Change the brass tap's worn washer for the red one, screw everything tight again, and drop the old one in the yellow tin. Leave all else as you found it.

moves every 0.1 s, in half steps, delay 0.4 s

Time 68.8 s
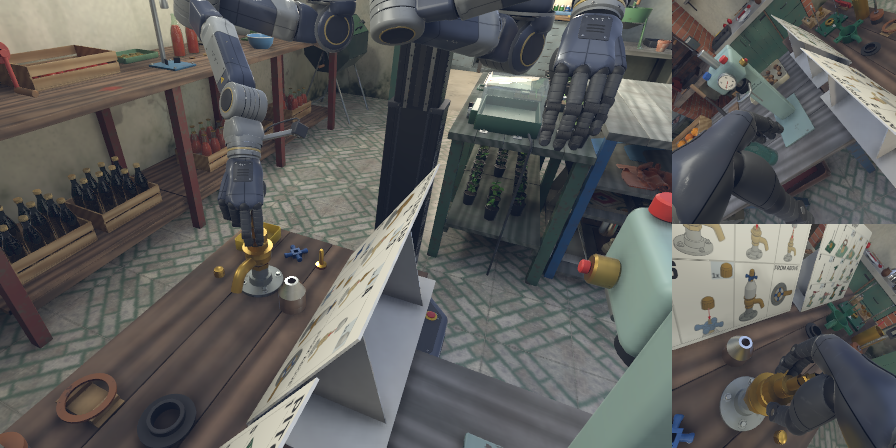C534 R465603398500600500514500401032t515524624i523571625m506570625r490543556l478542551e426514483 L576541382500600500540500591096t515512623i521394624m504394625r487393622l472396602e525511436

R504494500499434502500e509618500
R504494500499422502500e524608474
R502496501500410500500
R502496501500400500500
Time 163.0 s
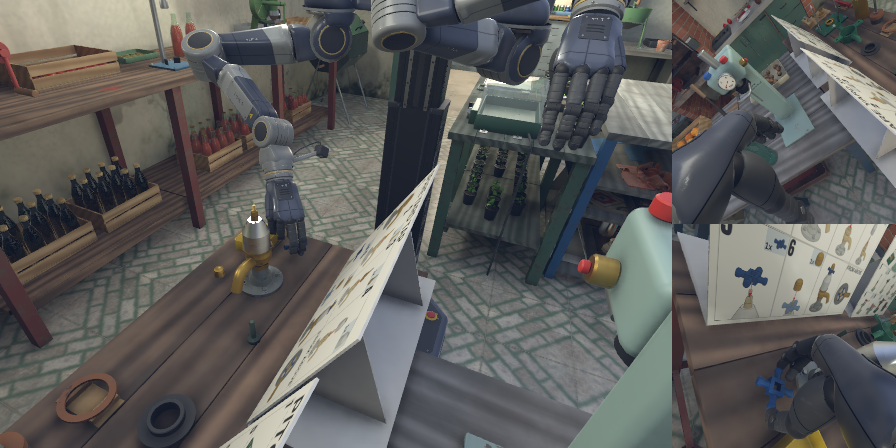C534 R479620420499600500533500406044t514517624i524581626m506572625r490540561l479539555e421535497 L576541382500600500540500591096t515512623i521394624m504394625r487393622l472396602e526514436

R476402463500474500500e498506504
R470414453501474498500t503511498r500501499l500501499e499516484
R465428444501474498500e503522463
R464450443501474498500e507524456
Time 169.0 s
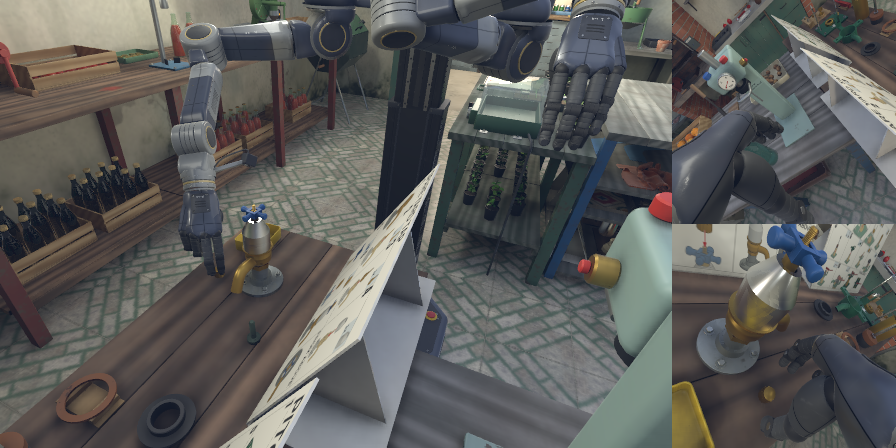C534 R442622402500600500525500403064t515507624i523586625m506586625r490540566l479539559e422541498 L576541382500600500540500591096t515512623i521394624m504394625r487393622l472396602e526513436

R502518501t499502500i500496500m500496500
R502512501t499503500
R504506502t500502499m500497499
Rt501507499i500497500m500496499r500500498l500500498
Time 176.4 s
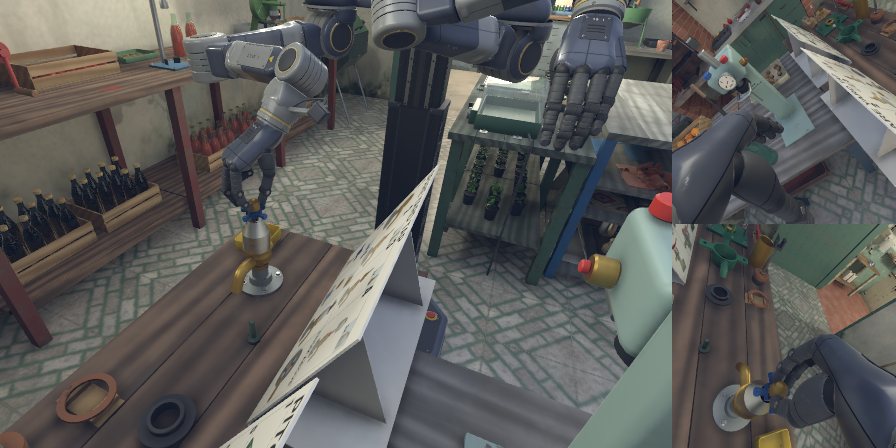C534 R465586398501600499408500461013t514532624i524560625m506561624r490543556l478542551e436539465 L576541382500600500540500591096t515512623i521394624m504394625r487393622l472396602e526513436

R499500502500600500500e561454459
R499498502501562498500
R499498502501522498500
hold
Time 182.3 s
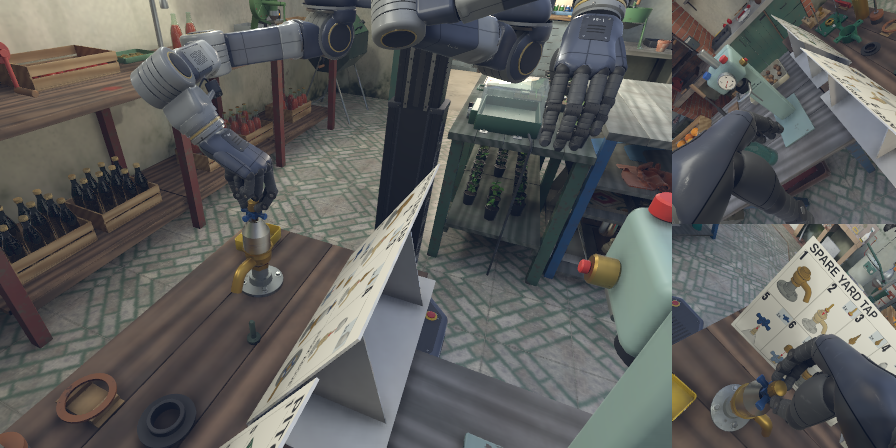C534 R465586397499600500597501475012t514532624i525560625m506559625r490540561l479540554e429539476 L576541382500600500540500591096t515512623i521394624m504394625r487393622l472396602e526513436

R504498500500568500500e504426506
R504498500500568500500t506524491r500501499l500501499e511430492
R504498500502568501500e509466482
R504498500501568498500
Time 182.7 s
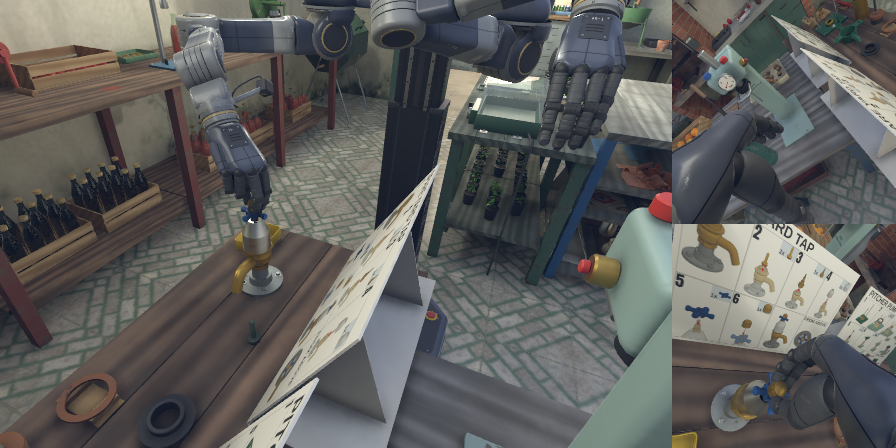C534 R464586398500600500555500417012t513532624i525560625m506559625r490541558l478541552e423531491 L576541382500600500540500591096t515512623i521394624m504394625r487393622l472396602e526513436

R504500500500570500500t506524491r499501499
R504500500500580500500
R504500500500590500500e532490429
R504500500502598501500
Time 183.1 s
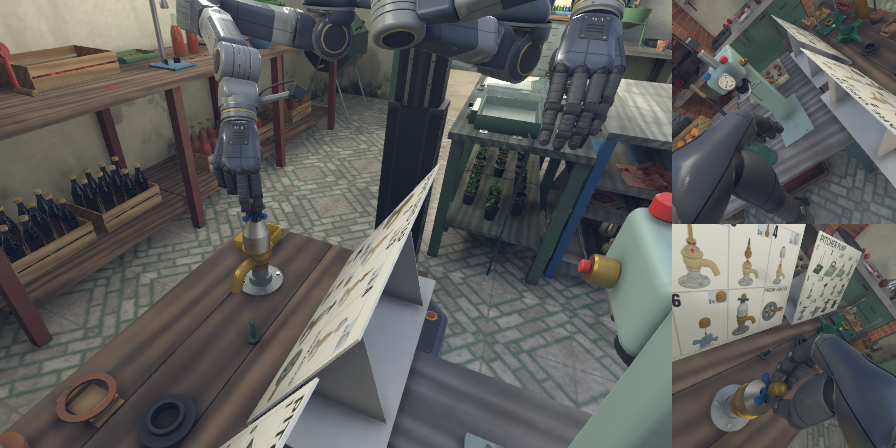C534 R464586398500600501501501400012t514532624i525559625m506559625r490542556l478542551e424518489 L576541382500600500540500591096t515512623i521394624m504394625r487393622l472396602e526513436

R503500499502604501500e554502406
R503500499502606501500
R503500499502608501500e564516414
R503500499502608501500e566514423
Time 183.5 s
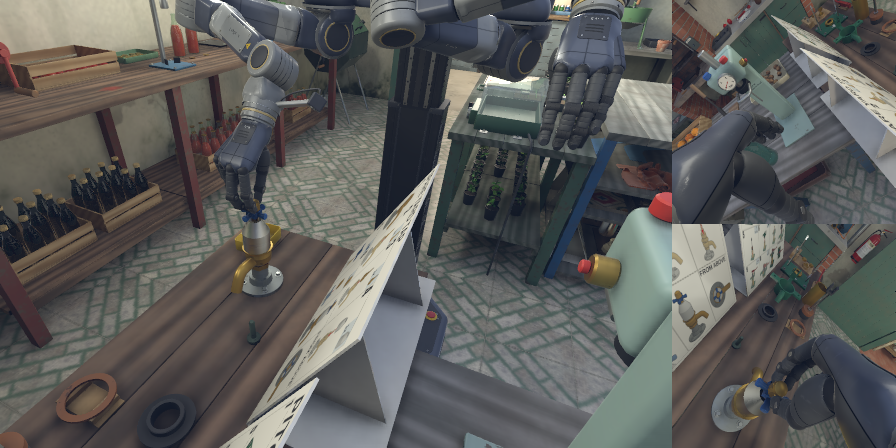C534 R465586398500600499442500418012t514532624i525559625m506558625r490542556l478542551e431516475 L576541382500600500540500591096t515512623i521394624m504394625r487393622l472396602e526513436

R503500499502608501500e572496433
R502500501503608499500t508525490i496487495m500491496r500501500e578472443
R501500498500606500500e571482453
R501498498500576500500
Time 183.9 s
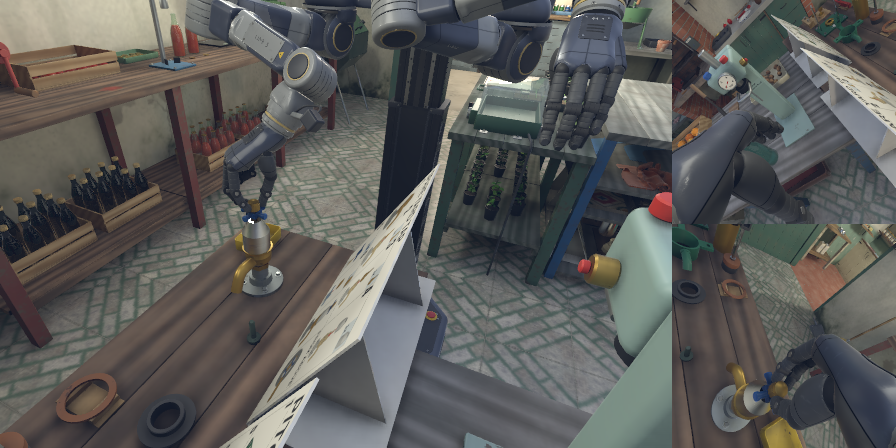C534 R465586398500600499403500475012t514532624i525559625m506558624r490542556l478542551e440517462 L576541382500600500540500591096t515512623i521394624m504394625r487393622l472396602e526513436

R500500500501532498500
R500500500
Rt506523491m500489495
Rt505521492i498487495m500490496
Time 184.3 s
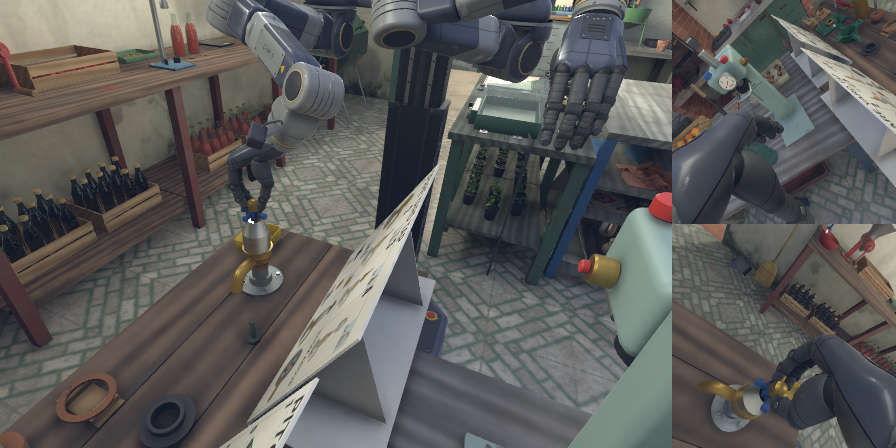C534 R465586398499600500415500552012t514532624i523560625m506559625r490543556l478542551e455514450 L576541382500600500540500591096t515512623i521394624m504394625r487393622l472396602e526513436

R500500500500502500500t502510497i499494498m500496498
R500500500500506500500t500499500i500501500m500501500
R500500500501500498500t500498500i500502500m500502500e505496498
R500500500501490498500t501497500i500503500m500503500
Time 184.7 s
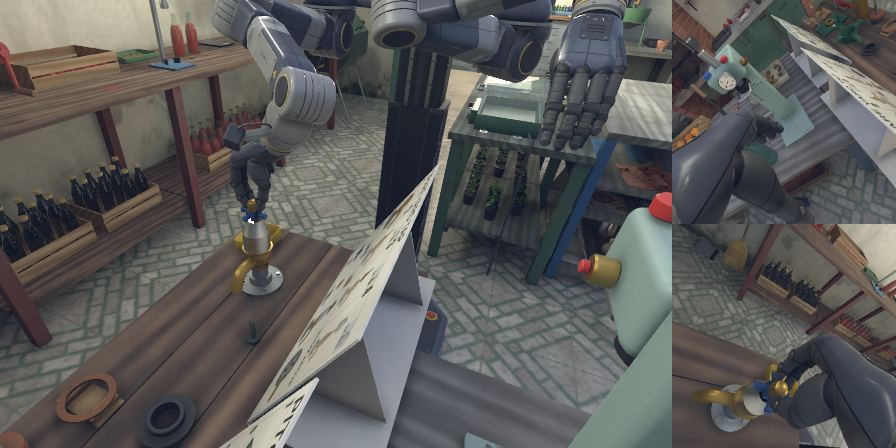C534 R465586398500600500423500564012t515532624i523560626m506559625r490543556l478542551e457516448 L576541382500600500540500591096t515512623i521394624m504394625r487393622l472396602e526513436

R502500501501458498500t501497500i500504500m500503500
R501500503501420498500t501496500i500505500m500506500r500499502l500499501
R502498505501400498500i500504500m501506500r500500504l501498505e461460541
R502498505500396500500m501504500r500499504l501497505
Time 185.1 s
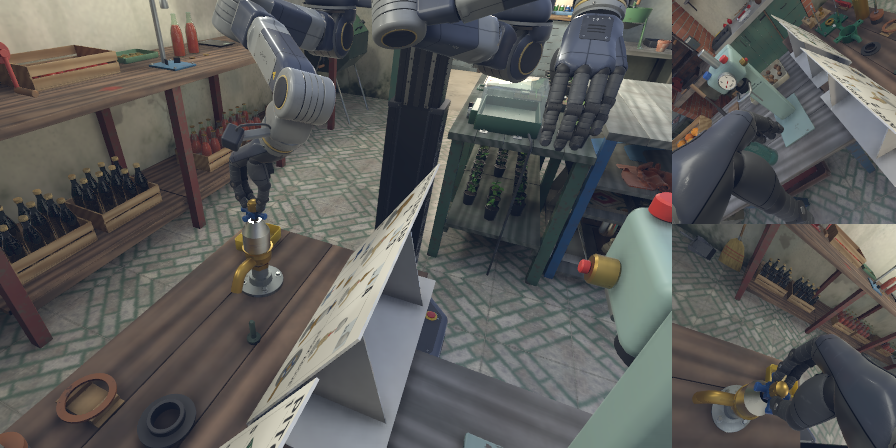C534 R465586397499600500423499564017t514530624i523562626m505562625r490543556l478542551e457515448 L576541382500600500540500591096t515512623i521394624m504394625r487393622l472396602e526513436

R502498505500396500500m501501500r500498506l500499504
R503498504501396498500r500498505l500500503
R501500503499396497500r500499504l500500503e427514577
R502500501498396499500t500500501e420538587
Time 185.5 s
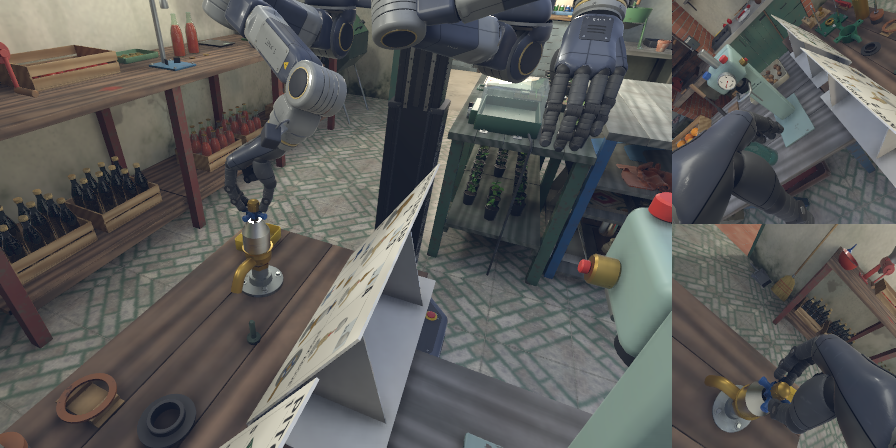C534 R465586397500600500400500508026t515526624i523567626m506568625r490542559l478541554e449507457 L576541382500600500540500591096t515512623i521394624m504394625r487393622l472396602e526513436

R501498503498398499500r500500502e428552589
R501498503498402499500l501500501
R502498501499412497500
R502498501499424497500
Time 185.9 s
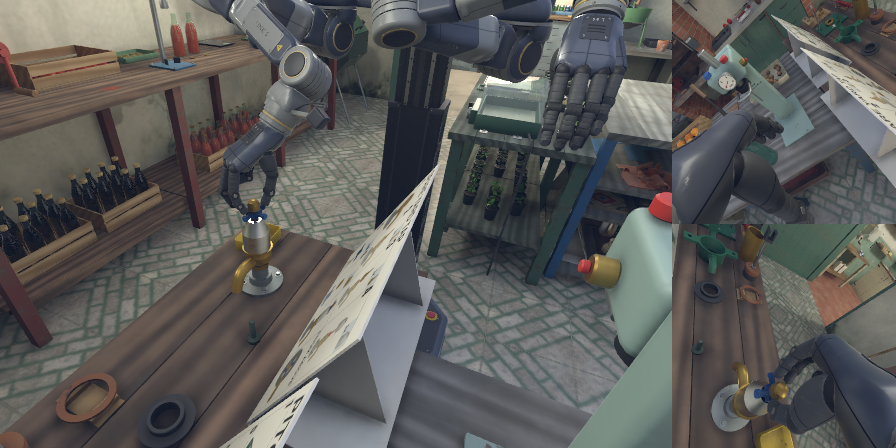C534 R465586397500600501425500434027t515526624i523568626m506568625r490540565l478540558e434508473 L576541382500600500540500591096t515512623i521394624m504394625r487393622l472396602e526513436

R500498500499432497500e483528534
R501498498498434499500
R501498498498434499500
R500500500500434500500
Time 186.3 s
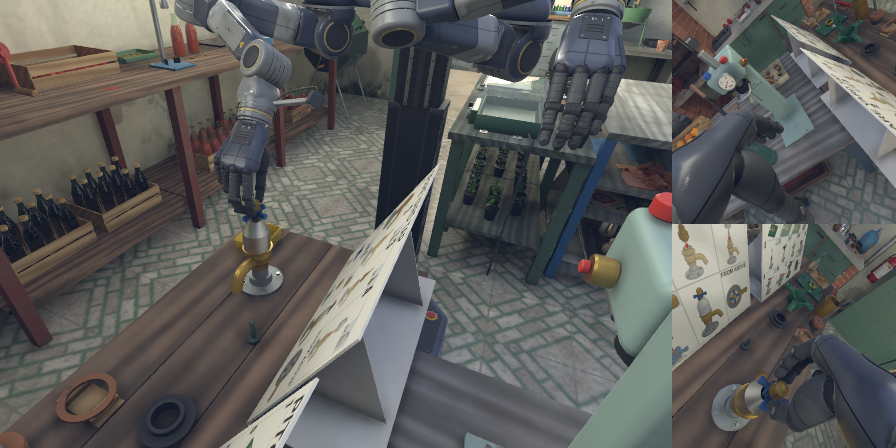C534 R465586398499600501486500401027t515526625i523568626m506568625r490540566l479540559e425516488 L576541382500600500540500591096t515512623i521394624m504394625r487393622l472396602e526513436

R501500503500430500500
R504500502500422500500
R502500501499414502500
R502500501499406502500
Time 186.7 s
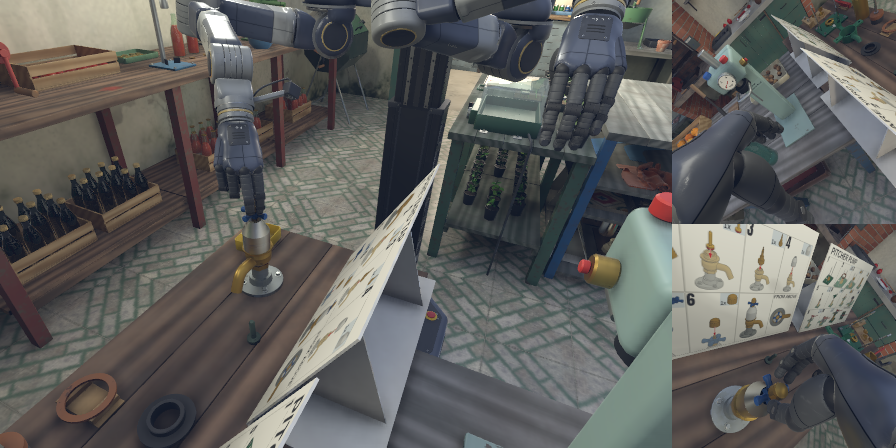C534 R465586397500600500530500405027t515526625i523568626m506568625r490540566l479540559e423523492 L576541382500600500540500591096t515512623i521394624m504394625r487393622l472396602e526513436

R502498501500398500500e539514414
R504498502500394500500
R504498502499398502500e561486398
R504498502499430502500
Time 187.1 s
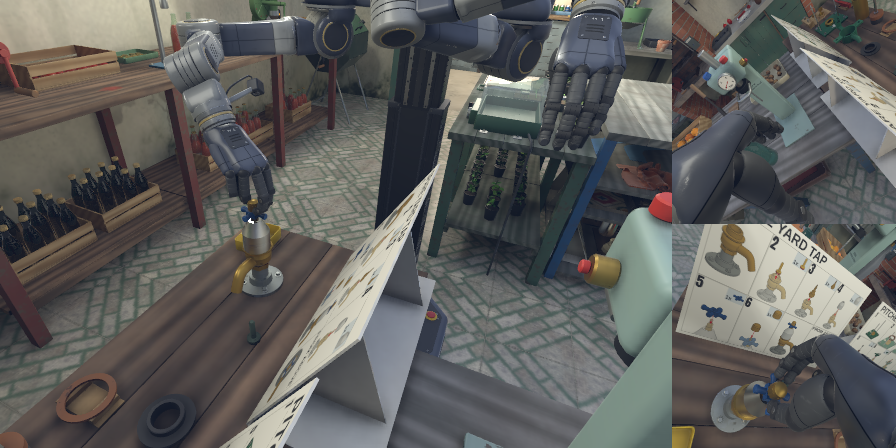C534 R465586397500600500578500437027t515526625i523568626m506568625r490540566l479540559e424537486 L576541382500600500540500591096t515512623i521394624m504394625r487393622l472396602e526513436

hold
R501498503501496503500
hold
Rt500504500i500497500m500498500
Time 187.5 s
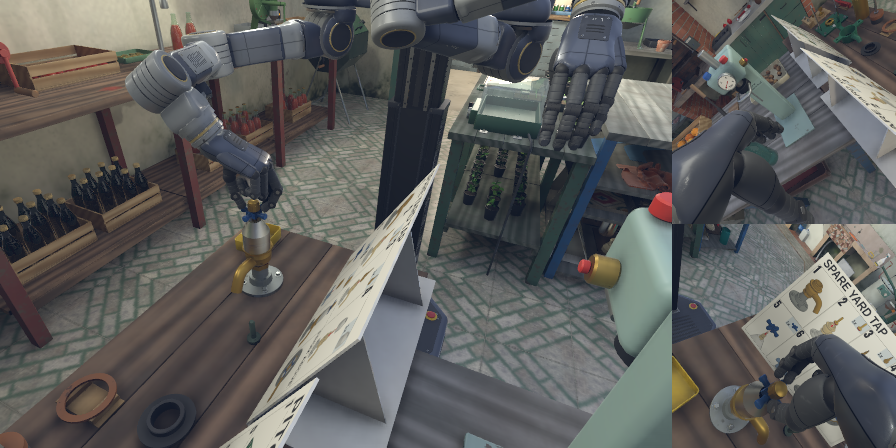C534 R465586397501600500600499509027t515526625i523568626m506568625r490540566l479540559e434538467 L576541382500600500540500591096t515512623i521394624m504394625r487393622l472396602e526513436

Rt500506500i500494500m500490500
R502500501t500506500m500493500
Rt500503500i500494500m500495500
Rt500504498i500498499m500499499
